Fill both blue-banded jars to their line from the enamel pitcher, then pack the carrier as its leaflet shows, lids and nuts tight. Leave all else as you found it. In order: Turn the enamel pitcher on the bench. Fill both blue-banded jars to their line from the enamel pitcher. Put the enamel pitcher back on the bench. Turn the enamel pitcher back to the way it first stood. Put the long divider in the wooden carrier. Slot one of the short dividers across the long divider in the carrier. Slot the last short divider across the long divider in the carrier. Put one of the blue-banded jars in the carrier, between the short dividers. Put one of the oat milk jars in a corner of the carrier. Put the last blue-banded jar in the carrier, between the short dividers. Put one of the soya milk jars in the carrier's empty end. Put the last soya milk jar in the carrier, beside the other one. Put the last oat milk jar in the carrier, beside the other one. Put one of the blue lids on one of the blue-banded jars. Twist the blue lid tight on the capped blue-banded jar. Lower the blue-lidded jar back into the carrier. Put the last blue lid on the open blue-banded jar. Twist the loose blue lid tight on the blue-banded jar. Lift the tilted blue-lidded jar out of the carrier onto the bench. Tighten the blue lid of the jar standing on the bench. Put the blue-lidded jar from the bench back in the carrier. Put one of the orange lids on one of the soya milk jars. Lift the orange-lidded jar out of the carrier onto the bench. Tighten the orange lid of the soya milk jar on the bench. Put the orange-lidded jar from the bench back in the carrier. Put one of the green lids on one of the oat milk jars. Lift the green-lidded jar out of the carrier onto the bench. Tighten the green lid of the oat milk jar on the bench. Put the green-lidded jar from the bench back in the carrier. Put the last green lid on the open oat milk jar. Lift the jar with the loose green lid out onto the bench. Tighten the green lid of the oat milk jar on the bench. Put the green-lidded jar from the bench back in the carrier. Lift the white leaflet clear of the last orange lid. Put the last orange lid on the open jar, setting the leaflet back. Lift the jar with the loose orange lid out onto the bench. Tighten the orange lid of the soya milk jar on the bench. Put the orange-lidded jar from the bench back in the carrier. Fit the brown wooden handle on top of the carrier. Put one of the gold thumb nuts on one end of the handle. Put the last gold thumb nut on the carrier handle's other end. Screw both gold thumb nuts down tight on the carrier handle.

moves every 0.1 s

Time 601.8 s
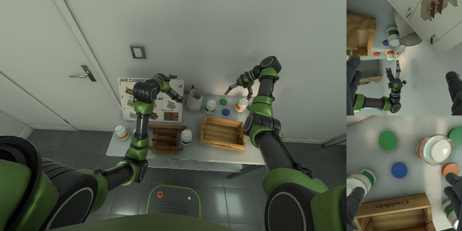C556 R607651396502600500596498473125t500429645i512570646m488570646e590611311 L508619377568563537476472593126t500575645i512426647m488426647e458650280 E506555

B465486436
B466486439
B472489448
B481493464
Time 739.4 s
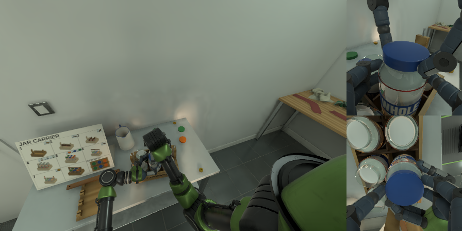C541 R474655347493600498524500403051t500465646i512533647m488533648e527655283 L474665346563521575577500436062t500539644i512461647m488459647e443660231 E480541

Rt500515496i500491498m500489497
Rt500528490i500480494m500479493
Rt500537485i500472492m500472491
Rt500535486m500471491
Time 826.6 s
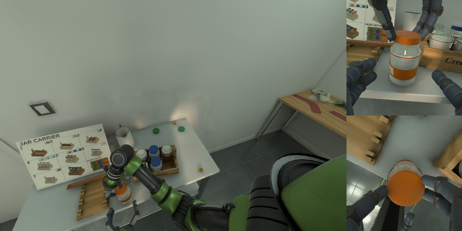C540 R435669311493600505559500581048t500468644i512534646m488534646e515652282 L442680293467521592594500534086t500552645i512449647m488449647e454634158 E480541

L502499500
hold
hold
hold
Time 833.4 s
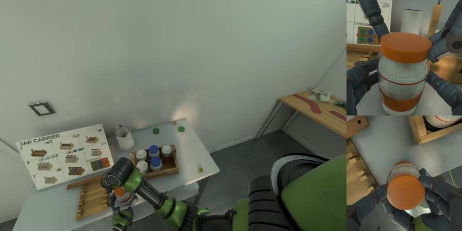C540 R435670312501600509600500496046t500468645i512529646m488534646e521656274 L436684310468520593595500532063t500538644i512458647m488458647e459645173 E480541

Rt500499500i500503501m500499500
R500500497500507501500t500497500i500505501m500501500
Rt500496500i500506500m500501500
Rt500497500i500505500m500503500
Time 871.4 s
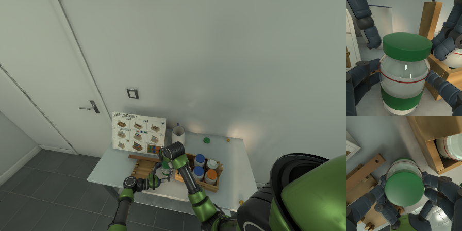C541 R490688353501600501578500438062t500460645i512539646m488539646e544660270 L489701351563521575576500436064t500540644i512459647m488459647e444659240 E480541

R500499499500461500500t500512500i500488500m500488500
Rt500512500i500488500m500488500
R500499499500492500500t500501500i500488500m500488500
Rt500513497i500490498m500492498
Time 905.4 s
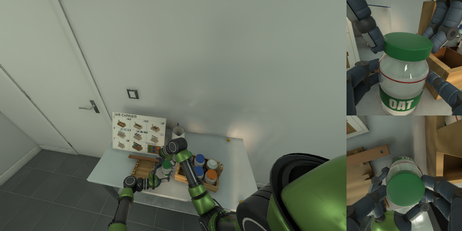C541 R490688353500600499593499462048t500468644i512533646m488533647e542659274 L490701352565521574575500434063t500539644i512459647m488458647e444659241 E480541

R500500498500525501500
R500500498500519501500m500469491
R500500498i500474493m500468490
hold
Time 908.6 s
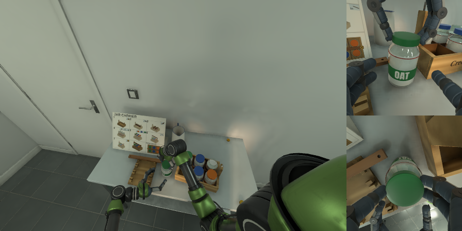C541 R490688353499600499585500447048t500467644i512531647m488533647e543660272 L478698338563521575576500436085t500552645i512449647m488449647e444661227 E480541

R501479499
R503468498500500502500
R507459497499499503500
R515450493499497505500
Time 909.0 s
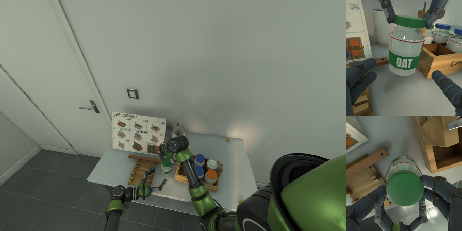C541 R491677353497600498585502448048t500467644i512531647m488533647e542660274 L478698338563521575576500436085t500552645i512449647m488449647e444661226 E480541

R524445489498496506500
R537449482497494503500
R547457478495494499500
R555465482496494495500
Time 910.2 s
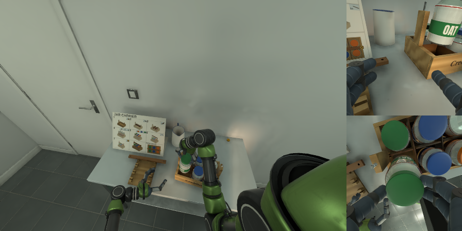C541 R519666349499600498589500455048t500467644i512531647m488533647e547660273 L478698338563521575576500436085t500552645i512449647m488449647e444661227 E480541

hold
hold
hold
hold
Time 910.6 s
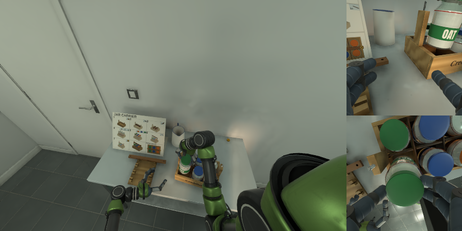C541 R519668349499600498589500455048t500467644i512531647m488533647e547660271 L478698338563521575576500436085t500552645i512449647m488449647e444661226 E480541

hold
hold
R500504500499501500500
R500510501498501499500
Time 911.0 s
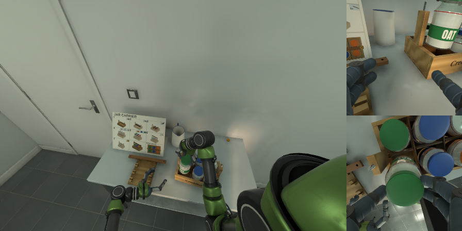C541 R519668349499600498589500455048t500467644i512531647m488533647e547660271 L478698338563521575576500436085t500552645i512449647m488449647e444661227 E480541

R501514501
R500514500
R500509499
R500504498500500500500
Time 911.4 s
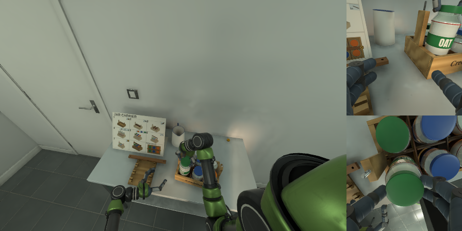C541 R519673350500600497589498454048t500467644i512531647m488533647e547660270 L478698338563521575576500436085t500552645i512449647m488449647e444661226 E480541

hold
hold
hold
R500508499
R500518499
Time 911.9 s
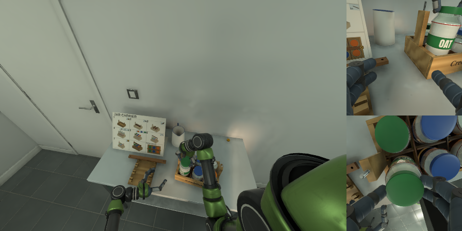C541 R519674350500600496589498454048t500467644i512531647m488533647e547660269 L478698338563521575576500436085t500552645i512449647m488449647e444661227 E480541

R500527499
R500528499
R500523499
R500518499t500526492i500478494m500477493
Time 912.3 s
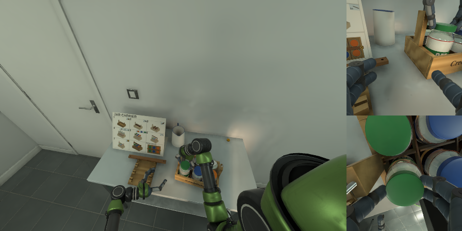C541 R519684350500600496589498454048t500467644i512531647m488533647e548661265 L478698338563521575576500436085t500552645i512449647m488449647e444661227 E480541

R500509499t500509499i500492499m500492499
Rt500499500i500501500m500501500
Rt500498500i500502500m500502500
R500501498t500498500i500503500m500503500
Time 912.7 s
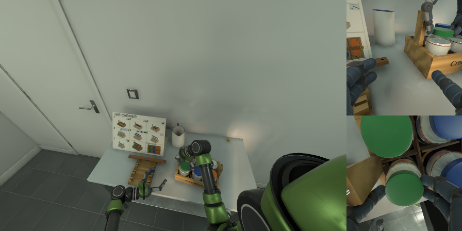C541 R519686350500600496589498454053t500464645i512533647m488534647e548661264 L478698339563521575576500436085t500552645i512449647m488449647e444661227 E480541

Rt500497500i500504500m500504500
Rt500494500i500507500m500506500
Rt500494501
Rt500497501
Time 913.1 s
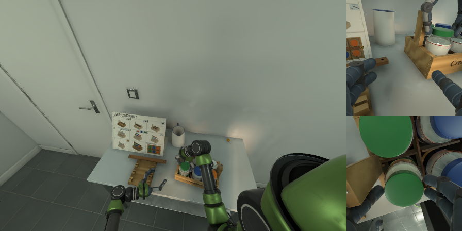C541 R519686350500600496589498454063t500459645i512539647m488539647e548661264 L478698339563521575576500436085t500552645i512449647m488449647e444661227 E480541

hold
R500498499t500501500
R500491499
R500484499
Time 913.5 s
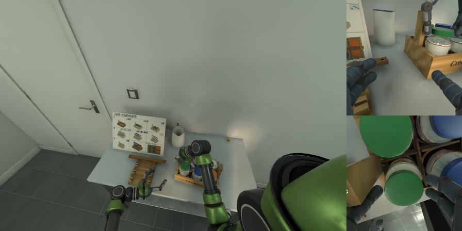C541 R519686350500600496589498454065t500458646i512540647m488540647e548661264 L478698339563521575576500436085t500552645i512449647m488449647e444661227 E480541

R500479499
R500480499
R500485500
hold
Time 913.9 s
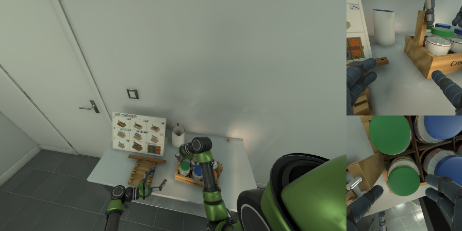C541 R519679350500600497589498454065t500458646i512540647m488540647e548660267 L478698339563521575576500436085t500552645i512449647m488449647e444661227 E480541

hold
hold
R500490498503495500500 L500489499504500499500
R500478497508488501500 L501476500509501497500
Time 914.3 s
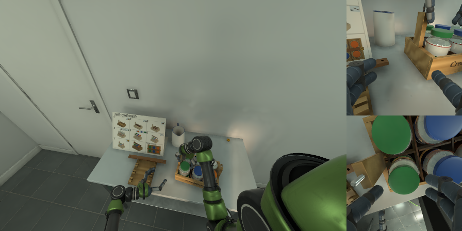C541 R519677350500600498590499457065t500458646i512540647m488540647e548660267 L478696339563519575576501436085t500552645i512449647m488449647e444661227 E480541

R501462497515480502500 L501457501517501495500
R501451496520475502500 L501442501523502493500
R501444497524472502500 L501432501527501492500
R501443497524473501500 L501427501529501491500
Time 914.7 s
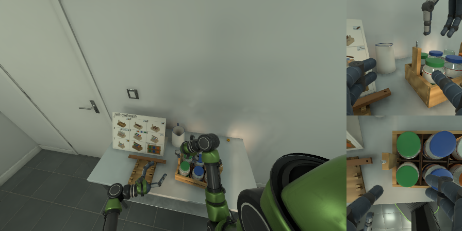C541 R520661350495598521599508485065t500458646i512540647m488540647e548661267 L479676339565494576576512436085t500552645i512449647m488449647e445661225 E480541

R501452498521477501500 L501425500530500491500
R500463498516483501500 L500424500531500490500
R500479499509490501500 L499426499530499491500
R500490499504496500500 L499430498529499491500
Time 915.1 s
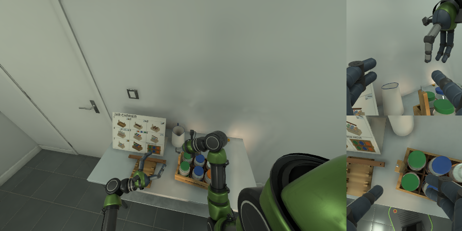C541 R519649350489592537599510506065t500458646i512540647m488540647e548660269 L478650339562462568578526443085t500552645i512449647m488449647e444661226 E480541

L499443497523499493500
L499458497518499494500
L499476498
hold
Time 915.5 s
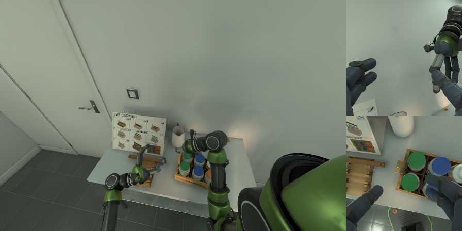C541 R519649350489592537599509506065t500458646i512540647m488540647e548660269 L478636339559445560580531449085t500552645i512449647m488449647e444661229 E480541

hold
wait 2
B501502500
B502506498
B505513494
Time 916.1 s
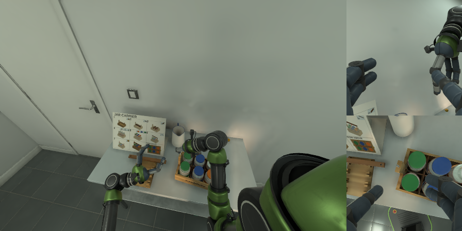C541 R519649350489592537599510506065t500458646i512540647m488540647e547660269 L478636339559445560580531450085t500552645i512449647m488449647e443661229 E480541

L498499498 B508521490
L497499498 B512529487
B515536484
B518542480
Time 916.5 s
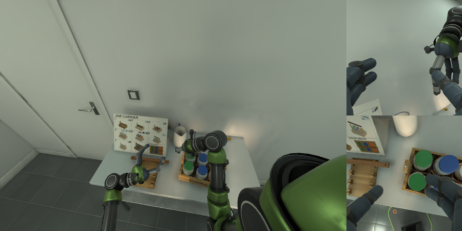C541 R519649350489592537599510506065t500458646i512540647m488540647e547660270 L477635339559445560580531450085t500552645i512449647m488449647e443661229 E480541

B520548478
B522553475
B524557473
B526561471
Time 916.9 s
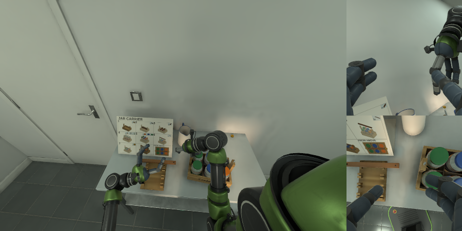C541 R519649350489592537599510506065t500458646i512540647m488540647e547660270 L478636339559445560580531450085t500552645i512449647m488449647e443661229 E480541

B527565470
B528567469
B529569468
B530570468
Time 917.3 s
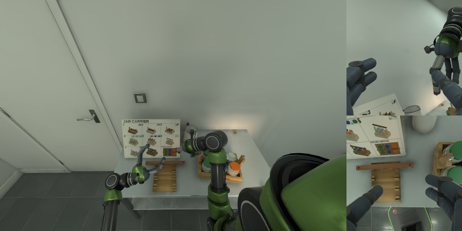C541 R519649350489592537599509506065t500458646i512540647m488540647e548660270 L478636339559445560581531450085t500552645i512449647m488449647e444661229 E480541

B530570468
B529569468
B528568468
B528566469
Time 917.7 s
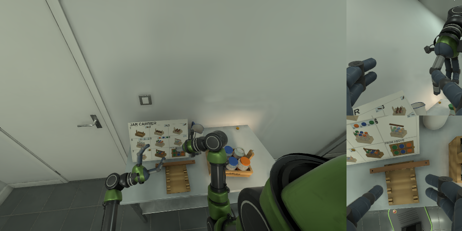C541 R520649350489592537599509506065t500458646i512540647m488540647e548660269 L478636339559445560581531450085t500552645i512449647m488449647e444661229 E480541

B527562471
B525558473
B522554475
B520549477
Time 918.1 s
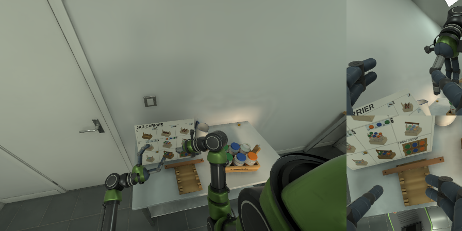C541 R520649350489592537599509506065t500458646i512540647m488540647e549660269 L478636339559445560581531450085t500552645i512449647m488449647e445661229 E480541

B518543480
B515537483
B512530486
B509523489
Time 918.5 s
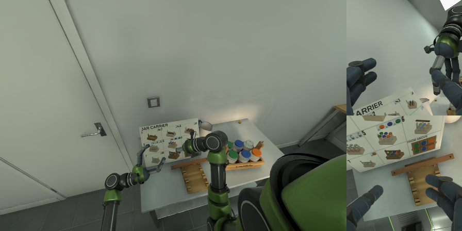C541 R520649350489592537599509506065t500458646i512540647m488540647e549660269 L479636338559445560581531450085t500552645i512449647m488449647e445661229 E480541

B506516493
B503508496
hold
hold
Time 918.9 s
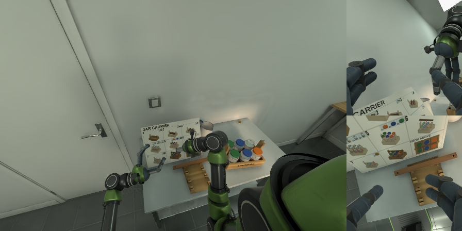C541 R520649349489592537599509506065t500458646i512540647m488540647e549660269 L479636338559445560580531450085t500552645i512449647m488449647e445661229 E480541

hold
hold
hold
hold
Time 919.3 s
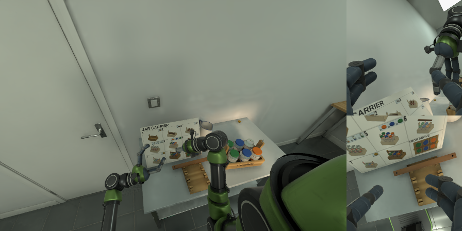C541 R519649350489592537599509506065t500458646i512540647m488540647e548660269 L478636339559445560580531450085t500552645i512449647m488449647e444661229 E480541

hold
hold
hold
R500501499 L500501499
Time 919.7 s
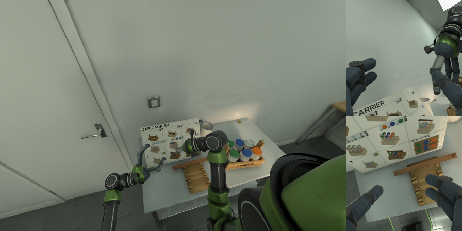C541 R519649350489592537599509506065t500458646i512540647m488540647e548660269 L478636339559445560580531450085t500552645i512449647m488449647e444661229 E480541

R500506499e500506501 L500506499e500506501
R500513499e500514501 L500513499e500514501
R500521499e500522501 L500521499e500522501
R500527499e500526498 L500527499e500525500
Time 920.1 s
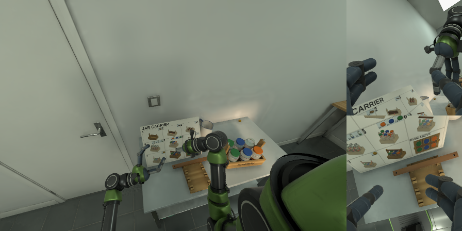C541 R520649350489592537599509506065t500458646i512540647m488540647e548660269 L478636339559445560580531450085t500552645i512449647m488449647e444661229 E480541

R500531499e500527495 L500531499e500526501
R500530499e500526496 L500530499e500526500
R500527499e500526498 L500527498e500526500
R500526499e500526500 L500525499e500526500
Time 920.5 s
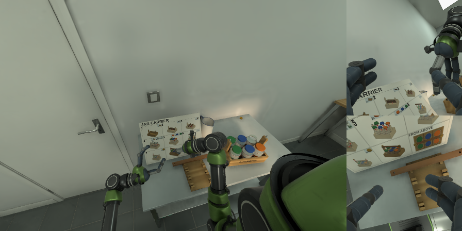C541 R519651350489592537599509506065t500458646i512540647m488540647e548660268 L478637339559445560581531450085t500552645i512449647m488449647e444661229 E480541

R500526499e500526500 L500526499e500526500
R500524499e500526501 L500524499e500526501
R500524499e500526502 L500524499e500526500
R500525498e500526501 L500525499e500526500
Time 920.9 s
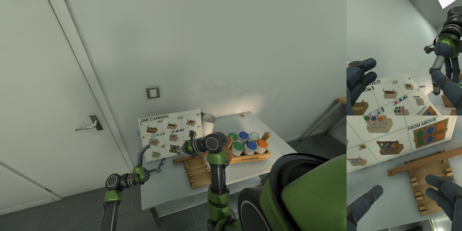C541 R519651350489592537599509506065t500458646i512540647m488540647e548660268 L478637339559445560580531450085t500552645i512449647m488449647e444661229 E480541

R500525498e500526501 L500525499e500526500
R500526499e500526500 L500526499e500526500
R500525499e500526501 L500525499e500526500
R500525499e500526501 L500525499e500526500
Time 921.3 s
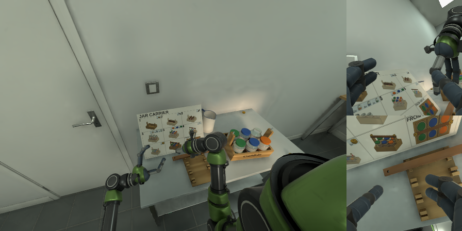C541 R519651350489592537599509506065t500458646i512540647m488540647e548660268 L478637339559445560581531450085t500552645i512449647m488449647e444661229 E480541

R500522499e500526504 L500522499e500526500
R500516499e499523507 L500516499e500524500
R500509499e500515506 L500509499
hold
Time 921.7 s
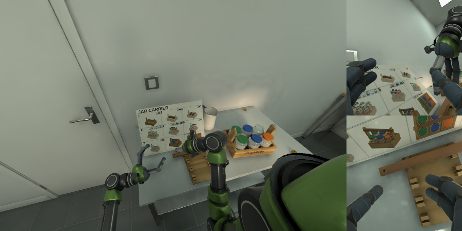C541 R519649350489592537599509506065t500458646i512540647m488540647e548660269 L478635339559445560581531450085t500552645i512449647m488449647e444660229 E480541

hold
hold
L503495505506498505500t500492500i500508500m500507500
L505489513513495512500t500487500i500512500m500512500
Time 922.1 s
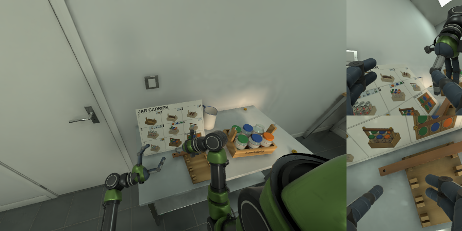C541 R519649350489592537599509506065t500458646i512540647m488540647e548660269 L478635339559445559580533450083t500550645i512451647m488451647e444660229 E480541

L509481524522491520500t500487500i500512500m500512500
L511476531528489525500t500488500i500512500m500512500
L512472535532489529500t500488500i500512500m500512500
L512470536534490530500t500489500i500512500m500512500
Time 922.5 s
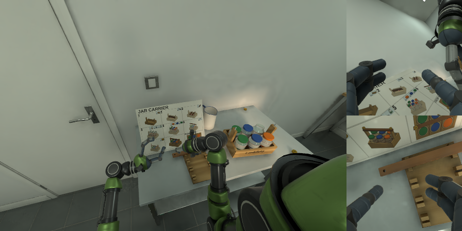C541 R519649350489592537599509506065t500458646i512540647m488540647e548660269 L482628348567445550572565474051t500534645i512466647m488466647e443659240 E480541

L511470536534492530500t500492499i500506499m500506499
L511470536535493530500t500498500i500503500m500503500
L511471536535494530500t500493499i500506499m500506499
L511471536535496530500t500483495i500514497m500514497
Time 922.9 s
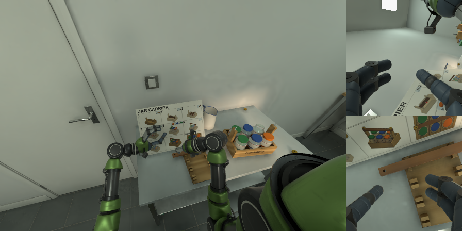C541 R519649350489592537599509506065t500458646i512540647m488540647e548660269 L486618361582454535544589512036t500527645i512473646m488473646e441654257 E480541

L511472537534497531500t500496499i500503499m500503499
L510471537534499531500t500506502i500497501m500497501
L510472538534500532500
L509471538533502533500
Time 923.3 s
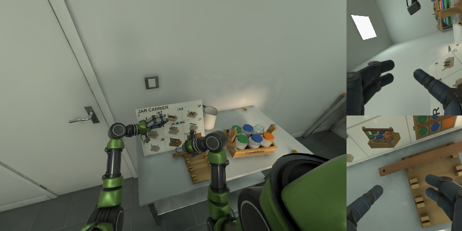C541 R519649349489592537599509506065t500458646i512540647m488540647e548660269 L490609374595476521511586550032t500525645i512476646m488476646e441645275 E480541

L509473538532503534500
L507474539530504535500
L506479540527505537500
L505483540523506539500
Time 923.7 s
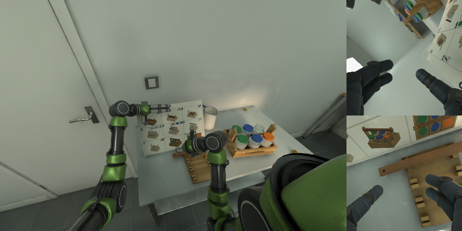C541 R519649349489592537599509506065t500458646i512540647m488540647e548660269 L493602387599510513484561578035t500527646i512475646m488474647e443630292 E480541

L504492539517507542500
L502500537511508544500
L499510534504507545500
L496515530498506544500
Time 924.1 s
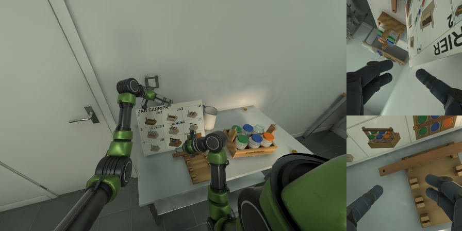C541 R519649349489592537599509506065t500458646i512540647m488540647e548660269 L493602401583555509468534588035t500527646i512475646m488474647e449609306 E480541

L495517523495504538500
L495514516494502530500
L496510508496501519500
hold
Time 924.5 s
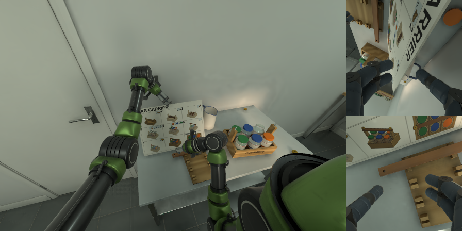C541 R519649349489592537599509506065t500458646i512540647m488540647e548660268 L491608408557582501460526588035t500527646i512475646m488474647e456591312 E480541

hold
L499500498
L500500498500499500500
R500499499
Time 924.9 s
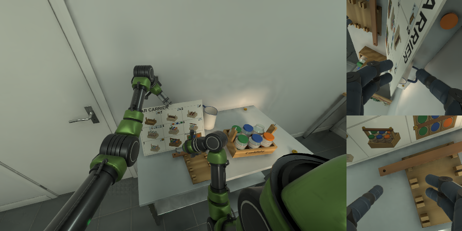C541 R519649349489592537599509506065t500458646i512540647m488540647e548660269 L491608408554584501459525588035t500527646i512475646m488474647e457590312 E480541

L500499498
hold
L501502498
L504507498
